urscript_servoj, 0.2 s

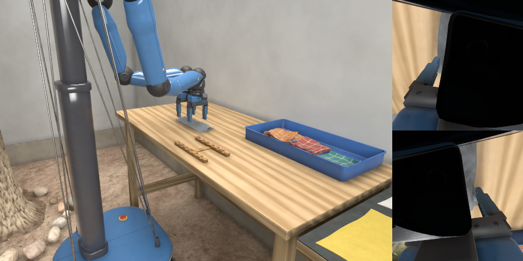R joints -26 11 86 0 -98 -64, 462 -30 51, 0 0 -100, 100 -1 0, 82. L joints -19 8 90 0 -98 -71, 462 81 49, 0 0 -100, -100 1 0, 81. Torso joints 755. Base. Camera -340 -1231 478, 52 79 -32, 84 -55 1
servoj([-0.4501, 0.1925, 1.5074, 0.0031, -1.7038, -1.1127]) # right
rq_move(32) # right
servoj([-0.3388, 0.1373, 1.5736, -0.0022, -1.7147, -1.2387]) # left
rq_move(34) # left
set_torso([0.755])
set_base([0.000, 0.000, 0.0000])

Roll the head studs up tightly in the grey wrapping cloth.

servoj([-0.4386, 0.1980, 1.4990, 0.0031, -1.7012, -1.1242]) # right
rq_move(51) # right
servoj([-0.3288, 0.1464, 1.5610, -0.0021, -1.7110, -1.2487]) # left
rq_move(53) # left
set_base([0.000, 0.000, 0.0004])
